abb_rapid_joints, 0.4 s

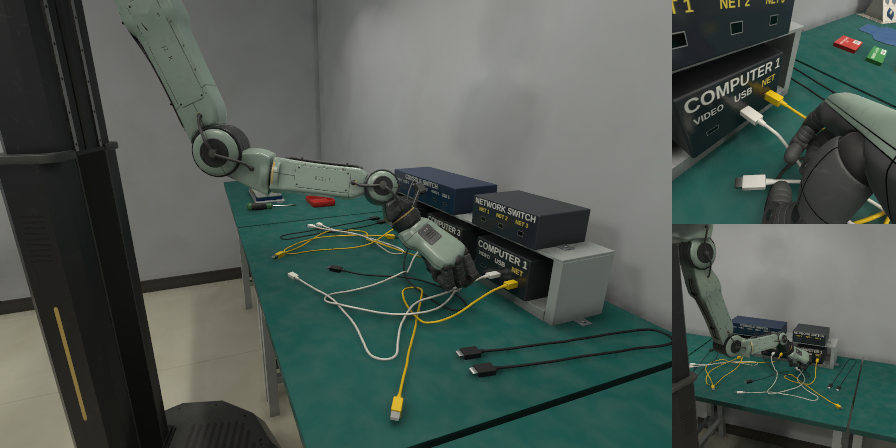R joints 7 14 69 -20 -45 68, 697 -93 834, 32 25 -91, 54 -84 -4, 12, tips 22 34 129, 23 79 131, 8 52 90, -13 48 80. Torso joints 794. Base. Camera 392 -838 1211, 6 95 -30, 100 -7 -2
MoveAbsJ [6.8,13.6,68.9,-19.8,-45.1,68.4], vmax, fine, tool0;
g_MoveTo 12.0;
Set_thumb [22.1,34.3,128.8];
Set_index [23.1,78.7,130.6];
Set_middle [7.9,52.2,89.5];
Set_ring [-13.4,48.3,79.8];
Set_torso [794.2];
Set_base [0.0,0.0,0.0];

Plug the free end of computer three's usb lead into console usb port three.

MoveAbsJ [6.3,14.4,66.8,-20.4,-43.7,70.4], vmax, fine, tool0;
Set_thumb [22.2,34.4,128.8];
Set_index [23.0,79.2,130.6];
Set_middle [7.8,52.4,89.1];
Set_ring [-13.4,48.3,79.1];
